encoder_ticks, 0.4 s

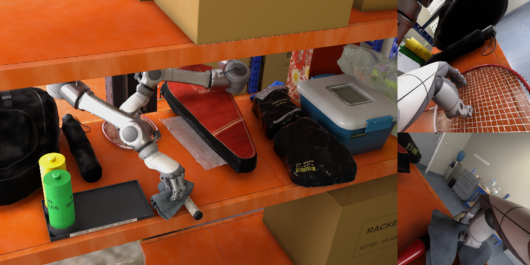R joints 70 49 -78 74 59 -24 33, 868 -217 46, 27 12 -95, 86 42 30, 10, tips 15 27 134, 25 51 135, 7 54 137, -11 52 131. L joints 66 15 -76 117 42 -70 43, 428 -212 22, 0 -1 -100, -32 95 -1, 55, tips 13 -16 134, 25 -86 136, 6 -88 135, -11 -91 131. Torso joints 690. Base. Camera 1932 -746 1064, -73 41 -55, 45 89 5
2843,2606,1163,2891,2722,1772,2419,10,15,27,134,25,51,135,7,54,137,-11,52,131,2802,2213,1189,3381,2531,1255,2541,55,13,-16,134,25,-86,136,6,-88,135,-11,-91,131,690,0,0,2048

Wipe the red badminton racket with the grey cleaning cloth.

2830,2498,1214,2696,2647,1834,2448,0,22,77,111,17,27,121,5,38,127,-11,47,128,2797,2213,1183,3376,2530,1259,2536,59,12,-14,134,25,-88,135,7,-89,135,-11,-91,131,689,0,0,2048
